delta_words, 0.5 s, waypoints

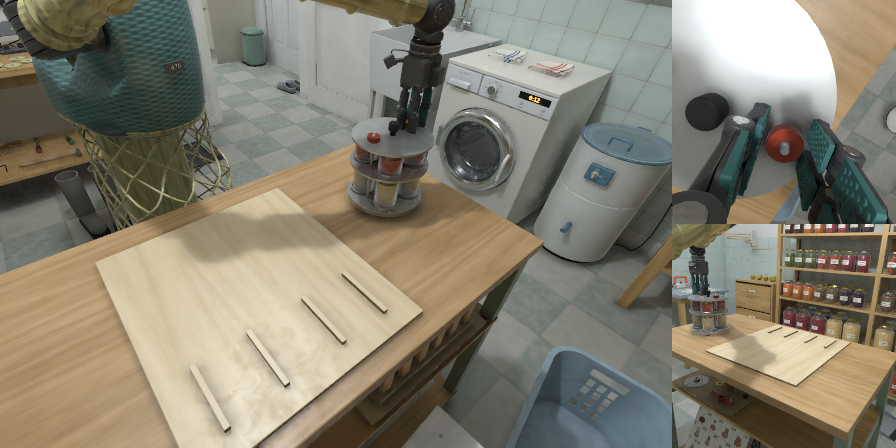R 192 366 811, 0 100 0, 62 0 78, 36. Base. Camera 565, 2 65 76, 100 -3 0

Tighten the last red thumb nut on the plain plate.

R left 9 up 35 near 6 ccw 6 B500500500
